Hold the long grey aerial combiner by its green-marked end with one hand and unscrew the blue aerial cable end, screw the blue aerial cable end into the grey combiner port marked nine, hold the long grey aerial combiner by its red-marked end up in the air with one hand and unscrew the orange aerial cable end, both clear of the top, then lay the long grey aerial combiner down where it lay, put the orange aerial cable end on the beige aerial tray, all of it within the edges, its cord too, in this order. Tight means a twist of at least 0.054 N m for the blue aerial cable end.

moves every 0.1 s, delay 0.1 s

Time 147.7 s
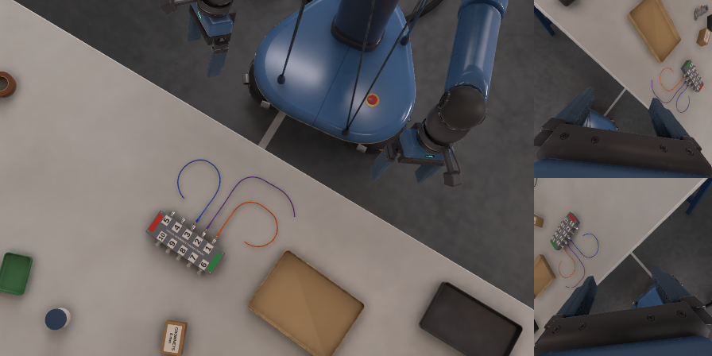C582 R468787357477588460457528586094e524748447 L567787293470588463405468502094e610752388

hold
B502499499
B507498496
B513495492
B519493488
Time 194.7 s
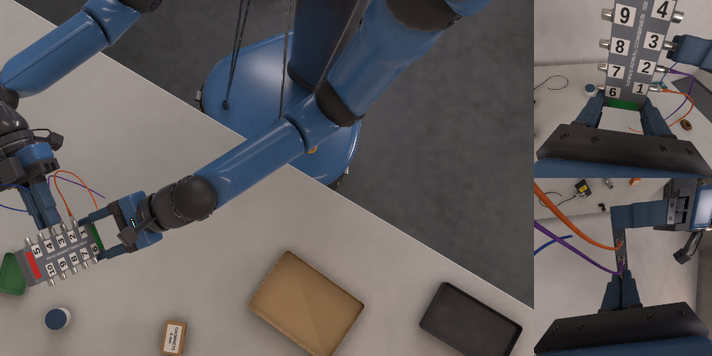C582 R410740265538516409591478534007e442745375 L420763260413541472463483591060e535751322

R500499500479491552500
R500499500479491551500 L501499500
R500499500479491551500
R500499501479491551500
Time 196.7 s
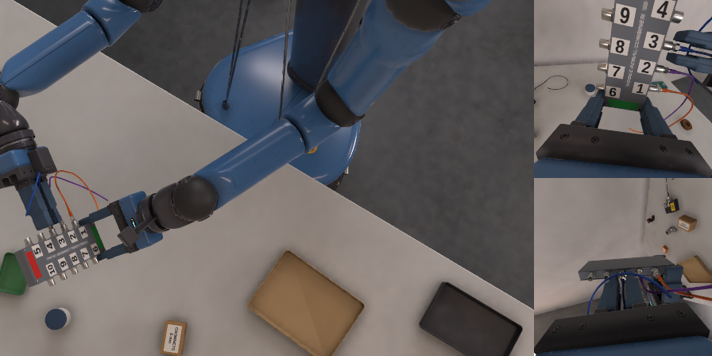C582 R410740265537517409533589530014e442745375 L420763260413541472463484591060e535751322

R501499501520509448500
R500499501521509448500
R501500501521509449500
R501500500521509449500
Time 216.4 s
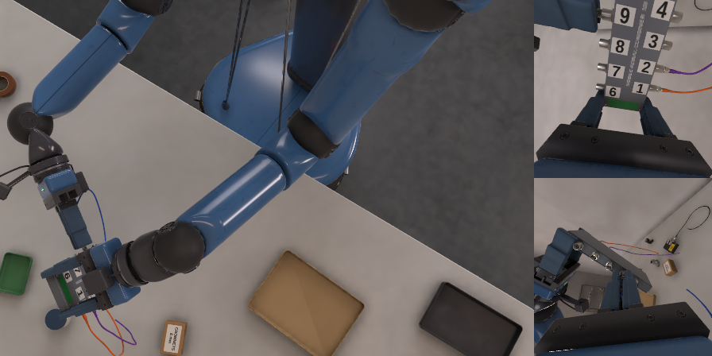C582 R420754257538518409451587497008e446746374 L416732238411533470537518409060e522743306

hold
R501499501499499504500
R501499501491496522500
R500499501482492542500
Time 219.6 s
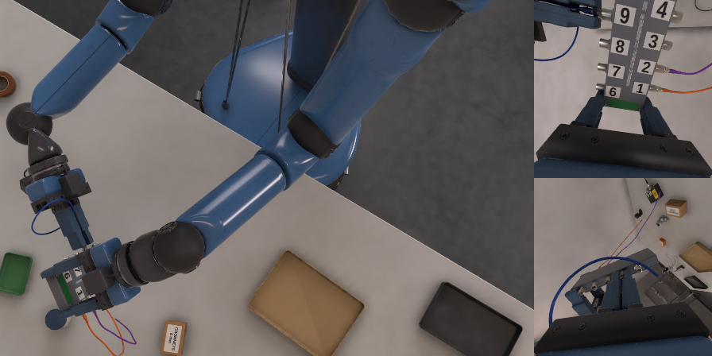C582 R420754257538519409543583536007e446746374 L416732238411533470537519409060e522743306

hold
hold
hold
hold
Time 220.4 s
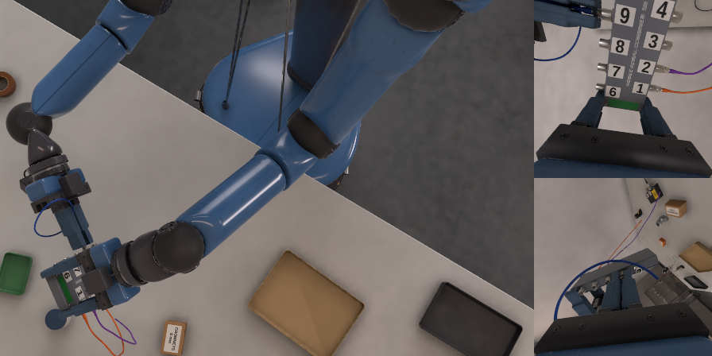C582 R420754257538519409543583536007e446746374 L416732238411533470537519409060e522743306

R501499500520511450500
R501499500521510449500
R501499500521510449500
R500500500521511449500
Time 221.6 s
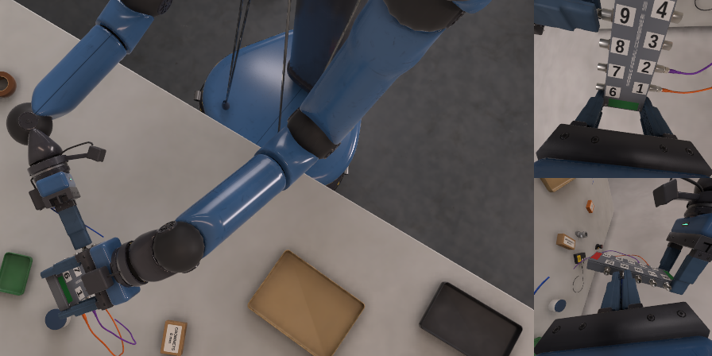C582 R420754257538519409520403488007e446746374 L416732238411533470538519409060e522743306

R500500500521511449500
R500500500521511449500
R500500500521511449500
R500500500521511449500
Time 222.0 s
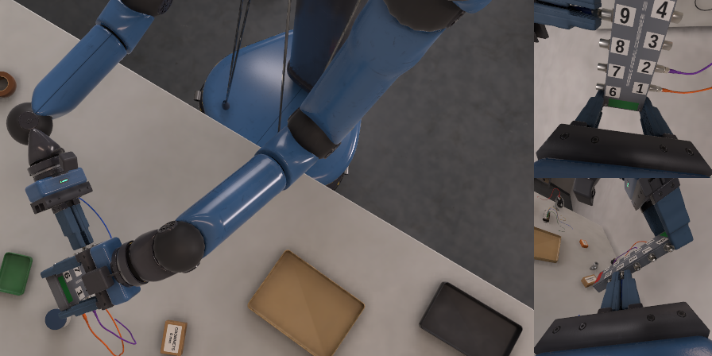C582 R420754257538519409436435459007e446746374 L416732238411533470538519409060e522743306

R500500500521511449500
R501500501521511449500
R501500501521511449500
R501499500521510449500
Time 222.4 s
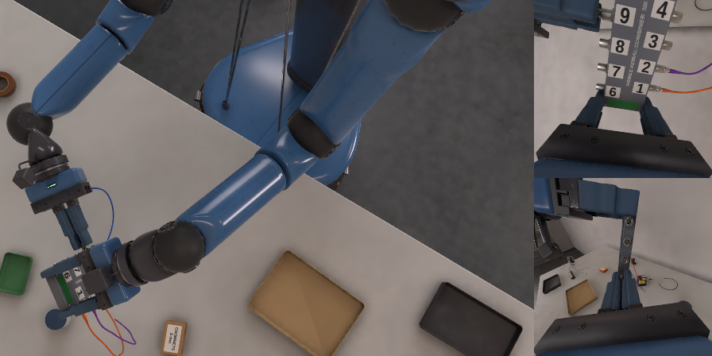C582 R420754257538519409408514465007e446746374 L416732238411533470537519409060e522743306

R500500500521510449500
R500500500520510453510
R500500501512506471507
R501500501504502490500
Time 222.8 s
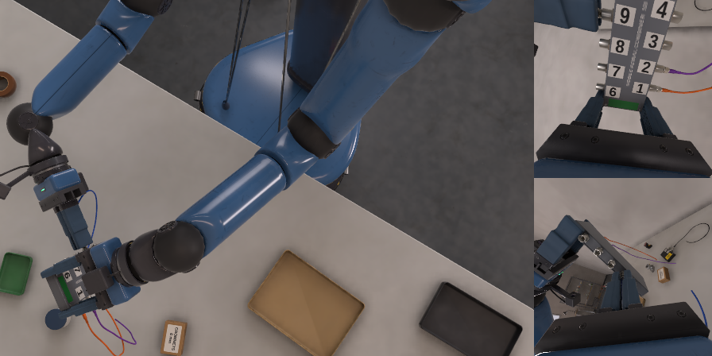C582 R420754257538519409443582493007e446746374 L416732238411533470538519409060e522743306

hold
R501499500499499504500
R501499500491496522500
R500499500483492542500
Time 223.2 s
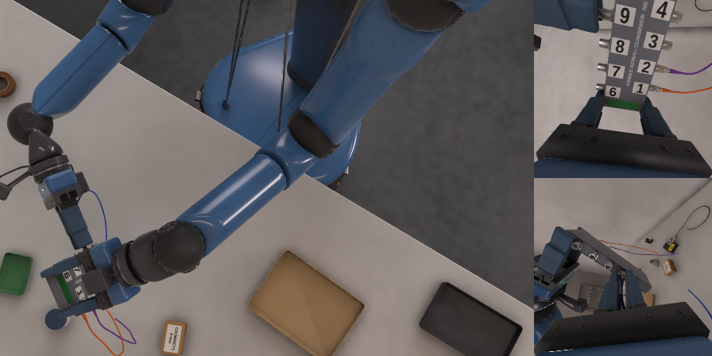C582 R420754257538519409449586497014e446746374 L416732238410533470537519409060e522743306

R500499501479489550500
R500499501479489551500
R500499500479490551500
R501499500479489551500
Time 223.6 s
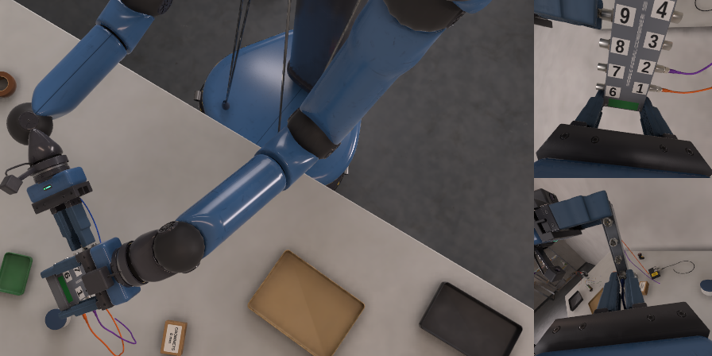C582 R420754257538519409409528468014e446746374 L416732238411533470538519409060e522743306

R501499501479489551500
R500500501479489551500
R500500501479489551500
R500499500479489551500
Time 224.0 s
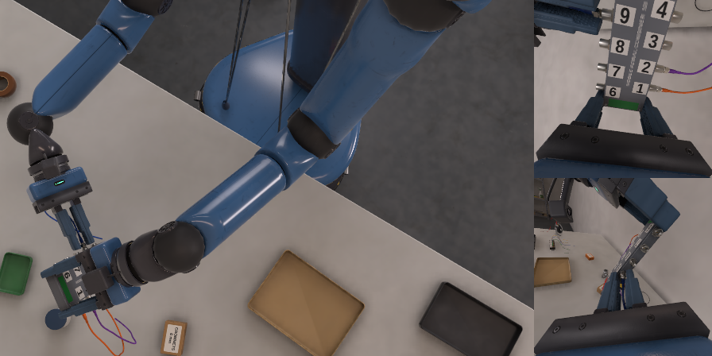C582 R420754257538519409421455458014e446746374 L416732238411533470538519409060e522743306

R501499500479489551500
R501500500478489552500
R500500501479490551500
R500499501479490551500
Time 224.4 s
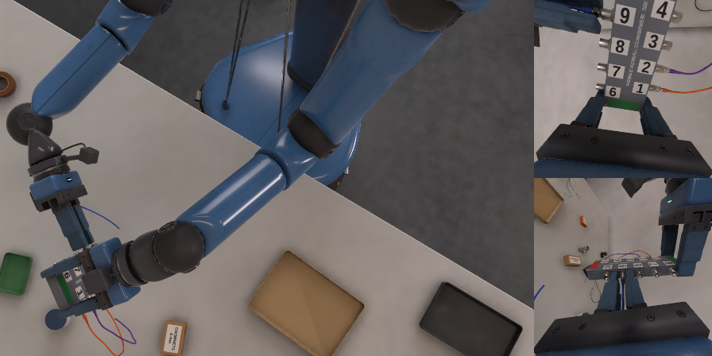C582 R420754257538519409498402479014e446746374 L416732238411533470538519409060e522743306

R501499501479489551500
R501499500479489551500
R500499500479489551500
R500500500479489551500
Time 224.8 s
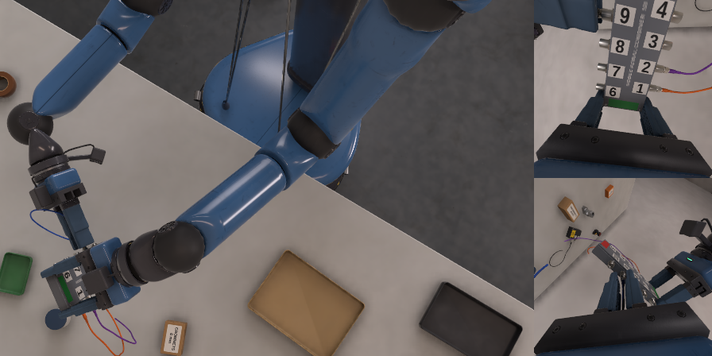C582 R420754257538519409569429514014e446746374 L416732238411533470538519409060e522743306

R500500501479490551500
R500499501479490551500
R501499501479489552500
R501499500479489551500
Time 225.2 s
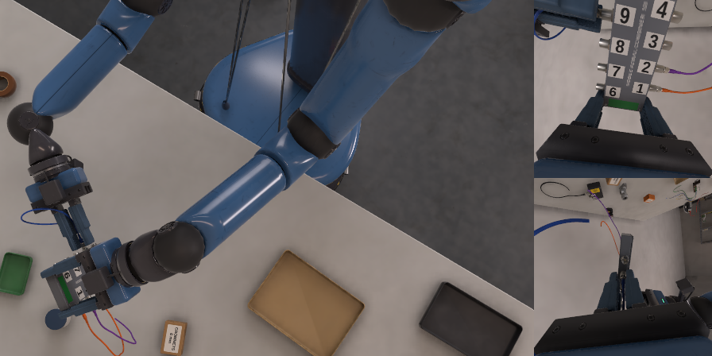C582 R420754257537519409592506539014e446746374 L416732238411533470538519409060e522743306

R500500500479489551500
R500500500480490548486
R500499501488494529500
R501499501496498510500
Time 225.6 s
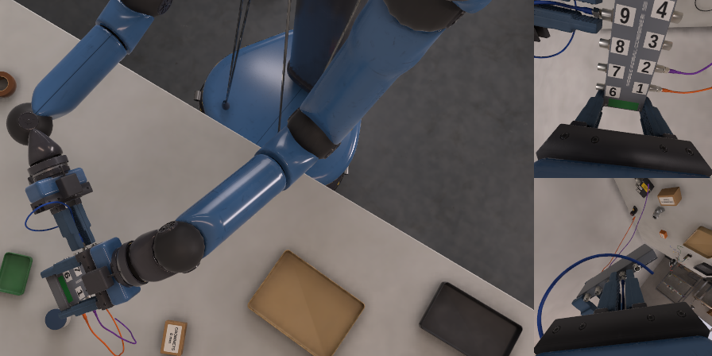C582 R420754257538519409558572539014e446746374 L416732238411533470538519409060e522743306

hold
hold
hold
hold
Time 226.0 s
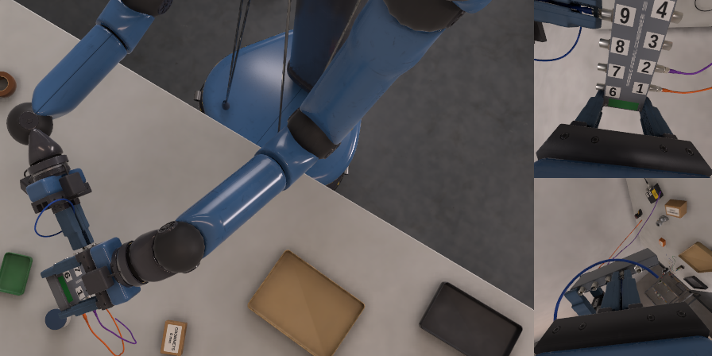C582 R420754257538519409543583536007e446746374 L416732238411533470537519409060e522743306

hold
hold
hold
hold
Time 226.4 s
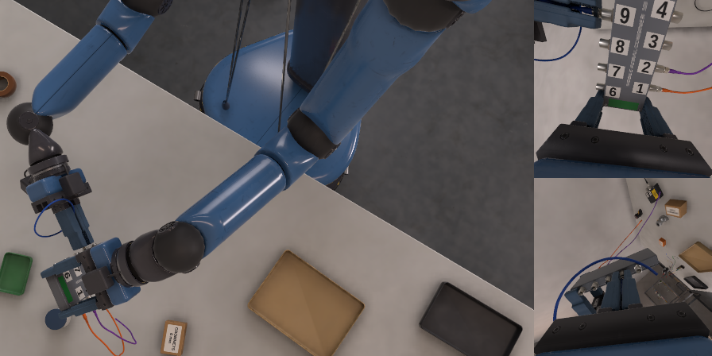C582 R420754257538519409543583536007e446746374 L416732238411533470537519409060e522743306

hold
hold
hold
R500500500509505478500
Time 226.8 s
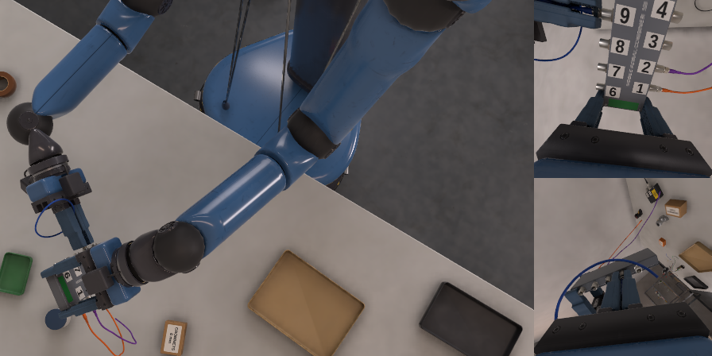C582 R420754257538519409543583536007e446746374 L416732238411533470537519409060e522743306

R500500500518510456500
R500500500521511450500
R501499501521510449500
R501499501521510449500
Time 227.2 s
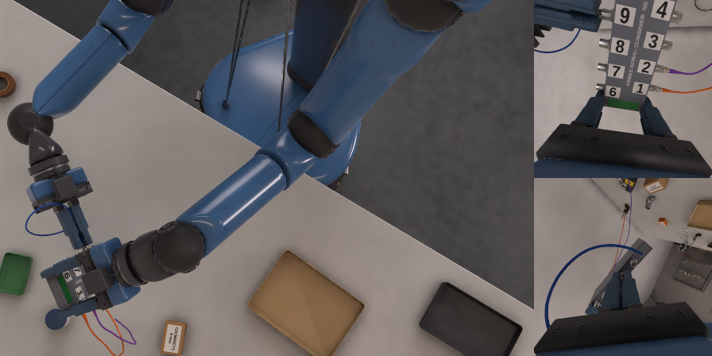C582 R420754257537519409576550542007e446746374 L416732238411533470537519409060e522743306

R500499500521511449500
R500500500521511449500
R501500500521511449500
R501500500521511449500
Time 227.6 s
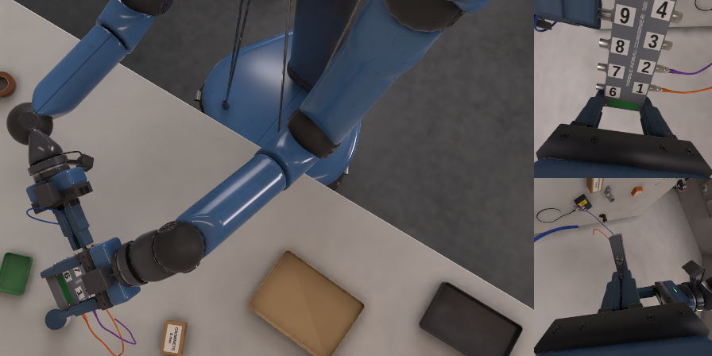C582 R420754257538519409586457527007e446746374 L416732238411533470538519409060e522743306

R501499500521510449500
R500499500521510449500
R500499500521511449500
R500500501521511449500
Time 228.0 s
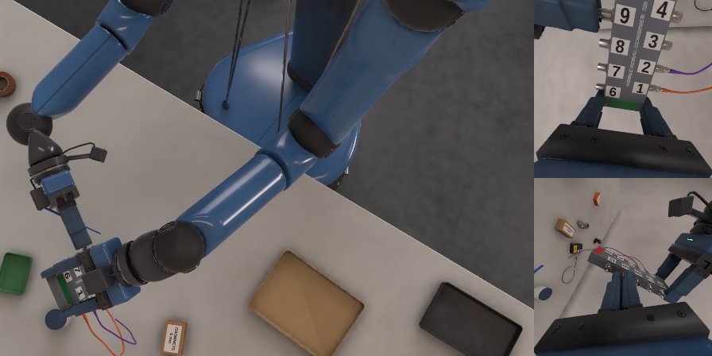C582 R420754257538519410539408497007e446746373 L416732238411533470538519409060e522743306

R501500501521511449500
R501500500521511449500
R500500500521511449500
R500499500521511449500
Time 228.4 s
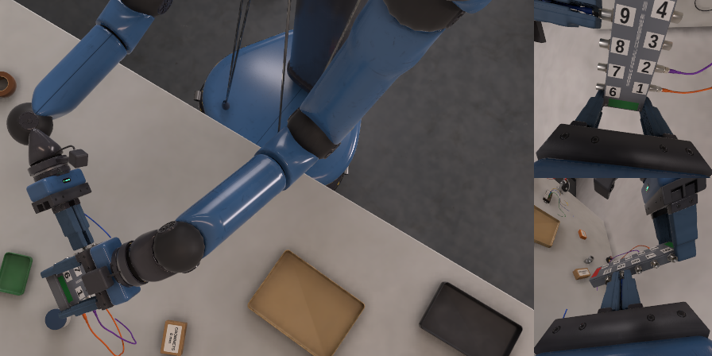C582 R420754257538519409452420463007e446746374 L416732238411533470537519409060e522743306

R500500500521511449500
R501500500521511449500
R501500501521511449500
R501499501521510449500
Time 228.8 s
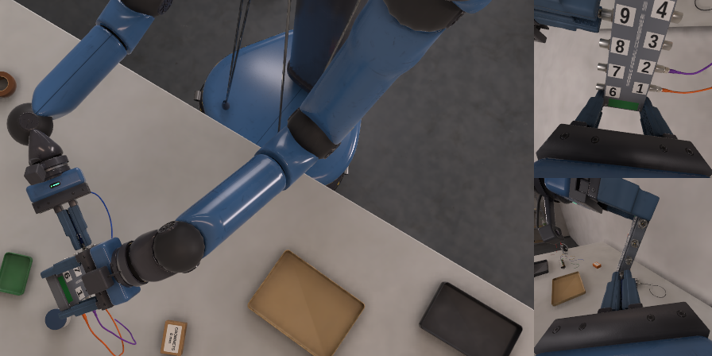C582 R420754257538519409410482459007e446746374 L416732238411533470538519409060e522743306

R500499500521510449500
R500500500521511449500
R500500500520510453510
R501500500512506471507
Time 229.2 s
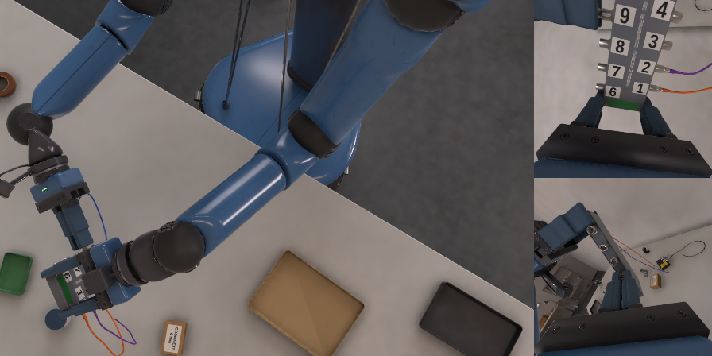C582 R420754257538519409424563481007e446746374 L416732238411533470538519409060e522743306

R501499500504502490500
hold
R500499501499499504500
R500500501491496522500
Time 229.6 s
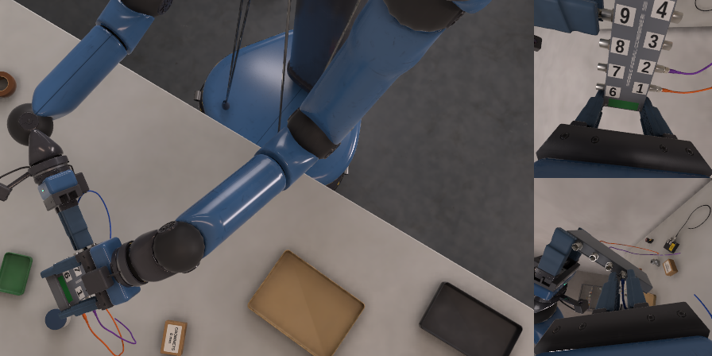C582 R420754257538519409451587497017e446746374 L416732238411533470537519409060e522743306

R500499500482492542500
R501499500479490550500
R501499501479489551500
R501500501479489551500
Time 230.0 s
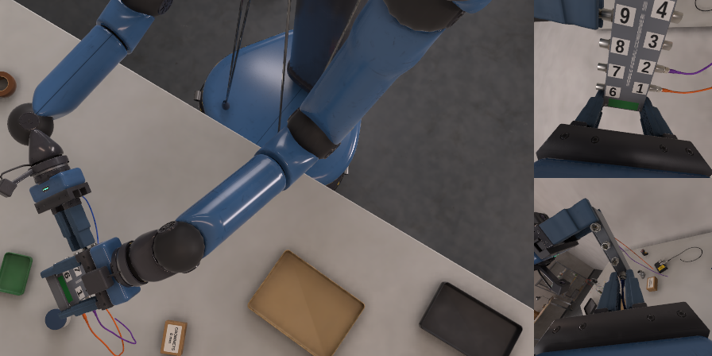C582 R420754257537519409415547475014e446746374 L416732238411533470537519409060e522743306

R500500500479489551500
R500499500479490551500
R500499501479490551500
R501500501479489551500
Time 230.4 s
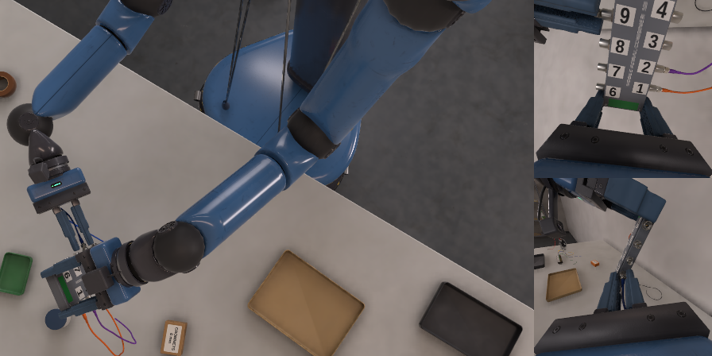C582 R420754257538519409416465458014e446746374 L416732238411533470538519409060e522743306

R500500501479489552500
R500499500479489552500
R500499500479489551500
R501499501479489551500
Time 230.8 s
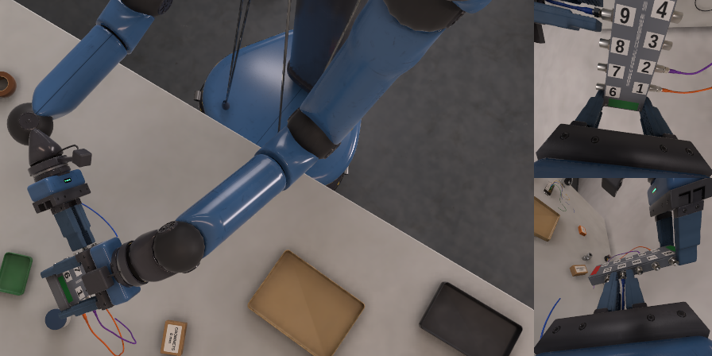C582 R420754257538519409468411468014e446746374 L416732238411533470538519409060e522743306

R500500501479489551500
R500500500479489551500
R500499500479490551500
R501499501479490551500
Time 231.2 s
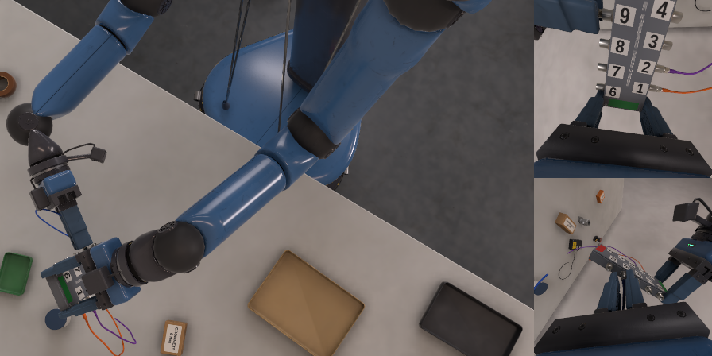C582 R420754257538519410554416505014e446746373 L416732238411533470538519409060e522743306

R501499501479489551500
R501499500479489551500
R500499500479489551500
R500500501479489551500
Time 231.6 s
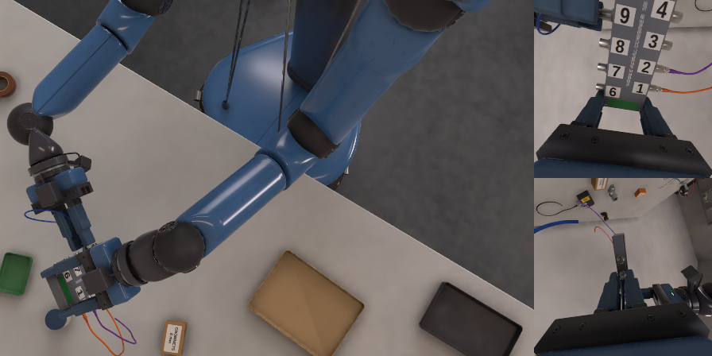C582 R420754257538519409591474532014e446746374 L416732238411533470538519409060e522743306

R500500501479489551500
R500500500479490551500
R500499500480490548486
R501499501488494529500
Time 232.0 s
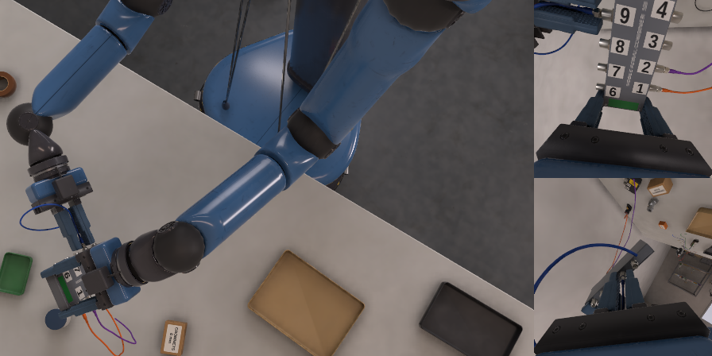C582 R420754257537519409565564540014e446746374 L416732238411533470538519409060e522743306

R501499501496498510500
hold
hold
hold
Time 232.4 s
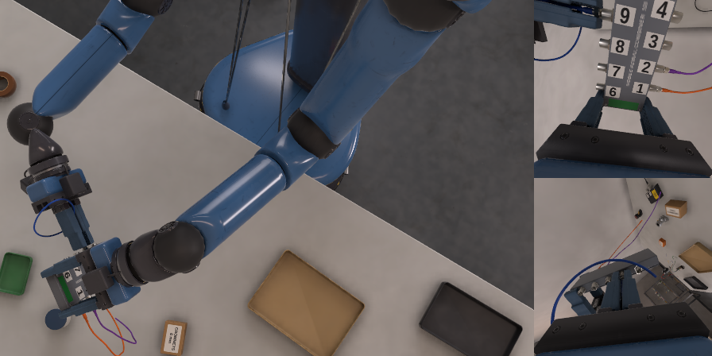C582 R420754257538519409543583535007e446746374 L416732238411533470537519409060e522743306

hold
hold
hold
R500500500509505478500
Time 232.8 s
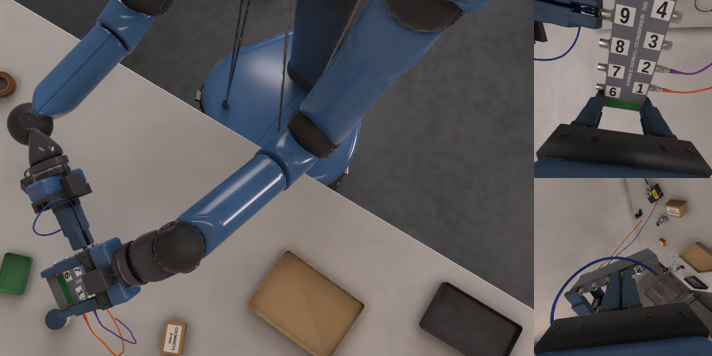C582 R420754257538519409543583536007e446746374 L416732238411533470537519409060e522743306

R500500500518509456500
R500500501521511449500
R501499501521511449500
R501499500521511449500
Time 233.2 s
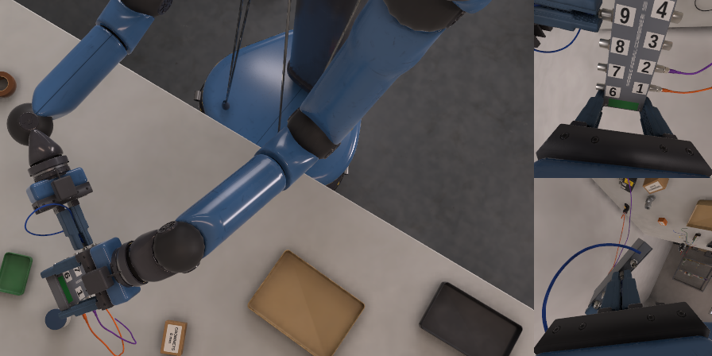C582 R420754257537519409581540542007e446746374 L416732238411533470537519409060e522743306

R501499500521510449500
R500499500521510449500
R500499501521511449500
R500500501521511449500
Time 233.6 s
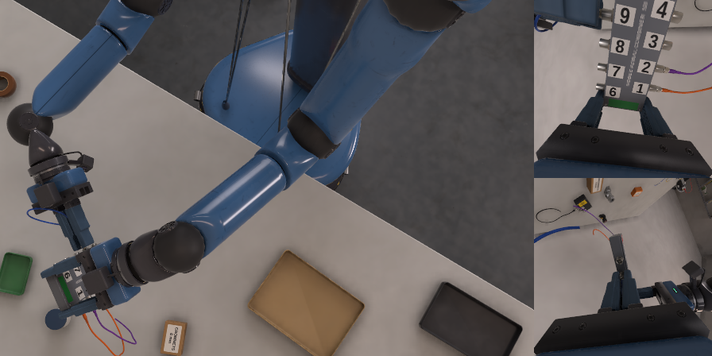C582 R420754257538519410589467530007e446746373 L416732238411533470538519409060e522743306

R500500500521511449500
R500499500521511449500
R501499500521511449500
R501500500521511449500
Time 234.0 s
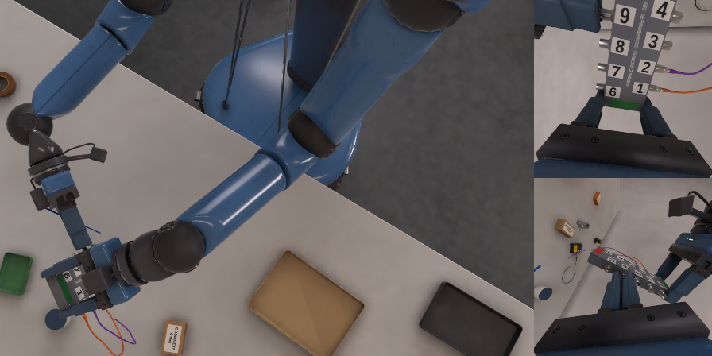C582 R420754257538519410530405492007e446746373 L416732238410533470538519409060e522743306

R500500501521511449500
R500500501521511449500
R500500500521511449500
R500500500521511449500
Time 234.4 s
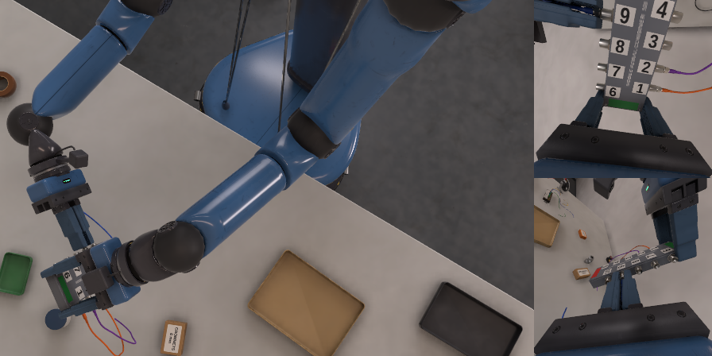C582 R420754257538519409452420463007e446746373 L416732238410533470538519409060e522744306

R500500501521511449500
R501500501521511449500
R501499501521511449500
R501499500521511449500
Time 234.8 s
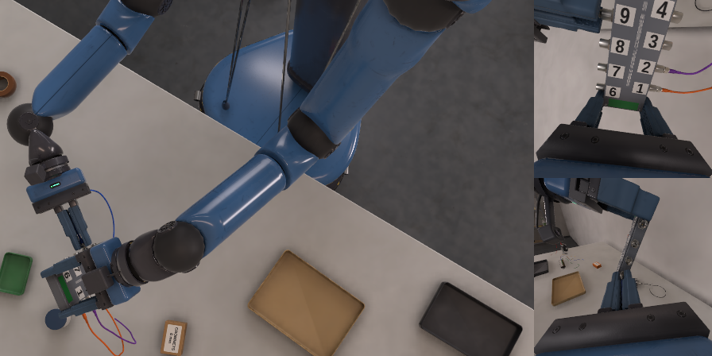C582 R420754257538519409411482459007e446746374 L416732238411533470538519409060e522744306

R500500500521510449500
R500500501521510449500
R500500501520510453510
R501500501512506471507
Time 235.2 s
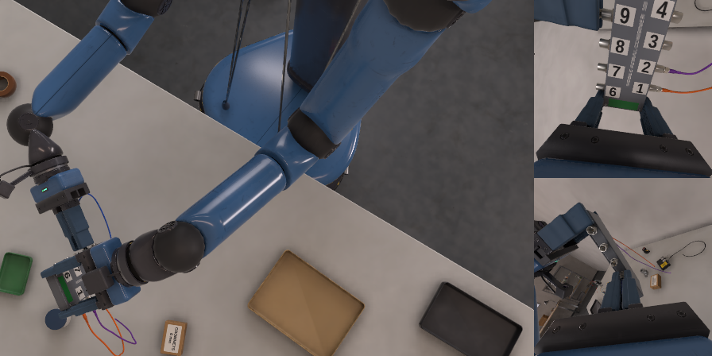C582 R420754257538519409430570485007e446746373 L416732238411533470538519409060e522743306

R501500500504502490500
hold
R500499500499499504500
R500499501491496522500
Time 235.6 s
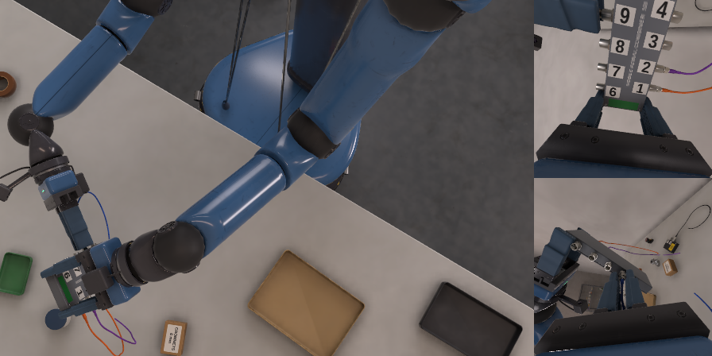C582 R420754256538519409451587498014e446746373 L416732238411533470537519409060e522743306

R500499501482492542500
R501499501479489550500
R501499500479489551500
R500499500479490551500
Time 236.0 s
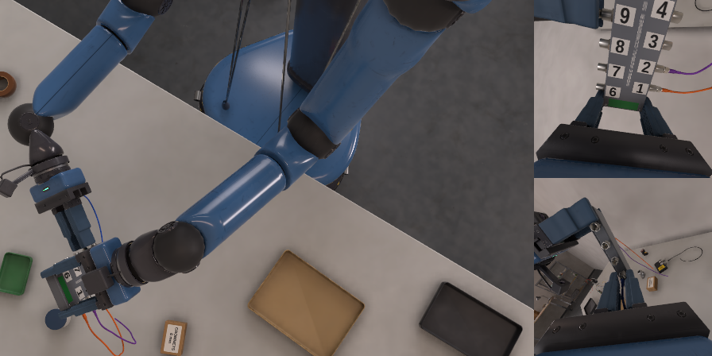C582 R420754257538519409416547474014e446746374 L416732238411533470538519409060e522743306

R500500501479490551500
R501500501479489551500
R501499500479489551500
R500499500479489551500
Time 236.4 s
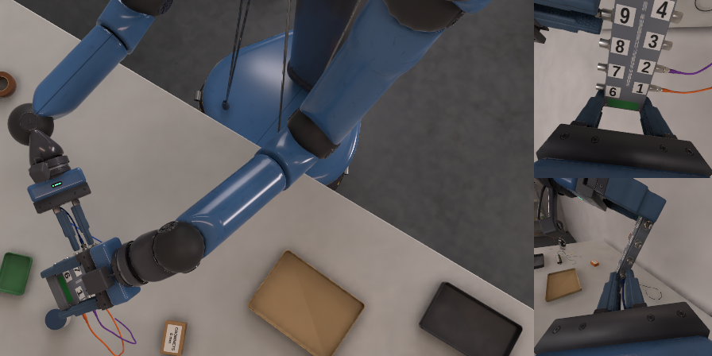C582 R420754257538519409417465458014e446746374 L416732238411533470538519409060e522743306

R500499501479489551500
R500499501479489551500
R500500500479490551500
R500500500479490552500
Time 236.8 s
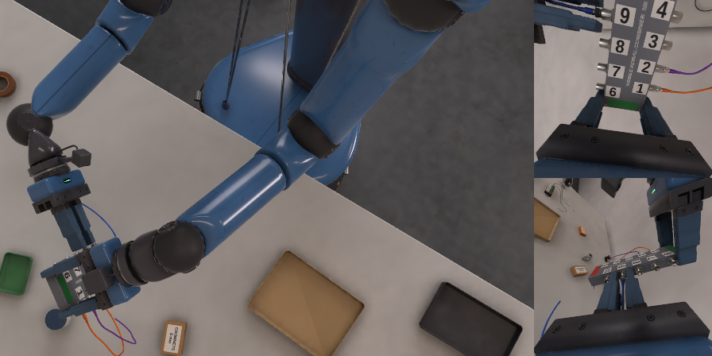C582 R420754257538519410467411468014e446746373 L416732238411533470538519409060e522743306

R501499501479489551500
R501499501479489551500
R500500500479489551500
R500500500479489551500
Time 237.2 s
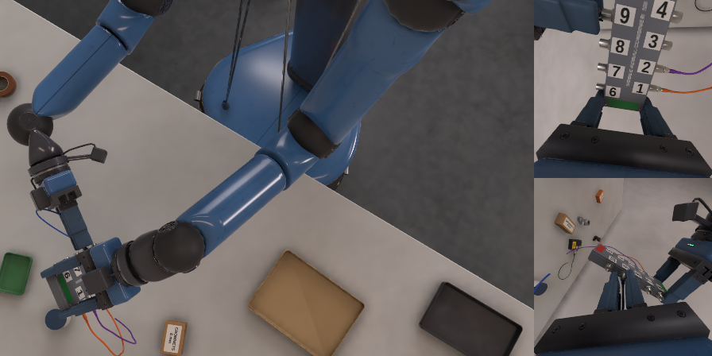C582 R420754257538519409545411500014e446746374 L416732238411533470538519409060e522743306

R500499501479489551500
R501499501479490551500
R501499500479490551500
R501499500479489551500
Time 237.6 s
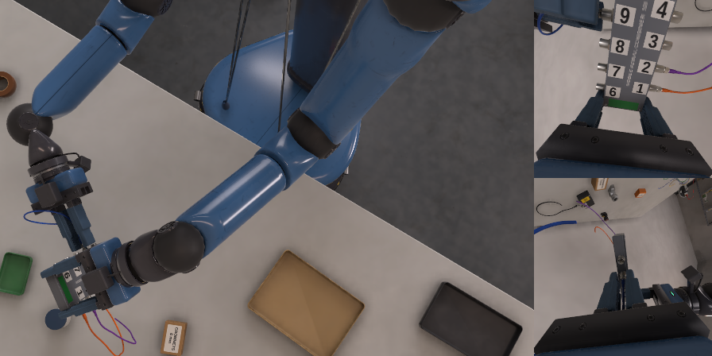C582 R420754257538519409591474533014e446746374 L416732238411533470538519409060e522743306

R500499501479489551500
R500500501479489551500
R500500500480490548486
R500499500487494530500
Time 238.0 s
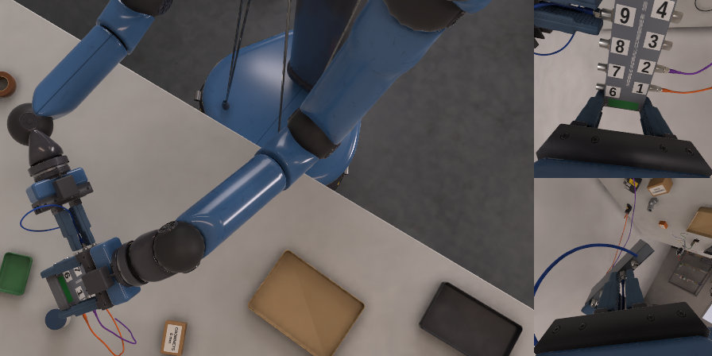C582 R420754257538519409572556542014e446746373 L416732238411533470538519409060e522743306

hold
hold
hold
hold
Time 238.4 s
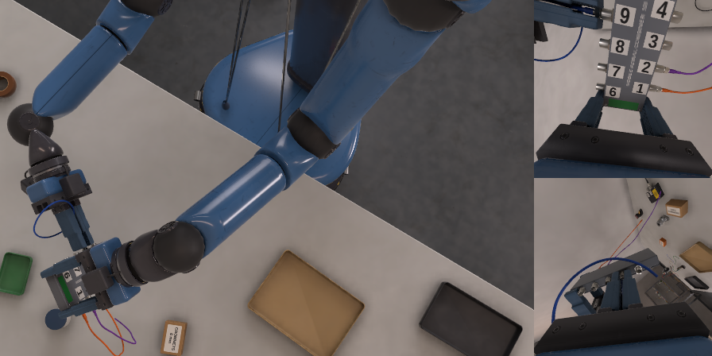C582 R420754256538519409543583535007e446746374 L416732238411533470537519409060e522743306

hold
hold
hold
hold
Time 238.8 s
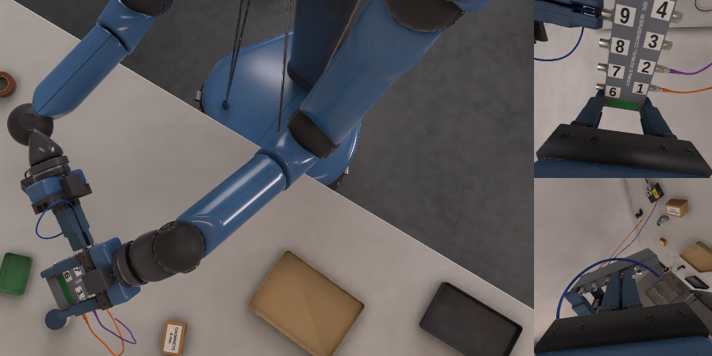C582 R420754256538519409543583535007e446746374 L416732238411533470538519409060e522743306

hold
hold
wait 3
R501500501509505479500
R501500501518509457500
